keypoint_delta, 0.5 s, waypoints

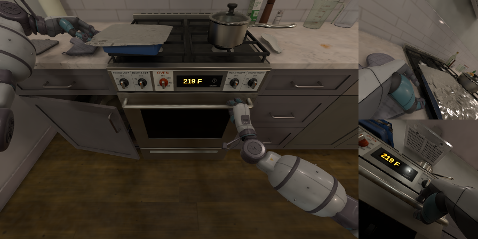R 263 489 515, 0 46 89, 0 -89 46, 1, tips 22 48 153, 34 72 155, 9 66 155. L -388 230 700, 88 46 -13, -13 -3 -99, 23, tips 21 -28 153, 22 -88 155, 9 -54 93. Base. Head 0 49. Camera 1214, 0 75 66, 100 0 0

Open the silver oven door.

R500506478501492505501500500t504533484i496480492m498483490 L500500500499500496501500504t500500500i500500500m500500500 B500500500
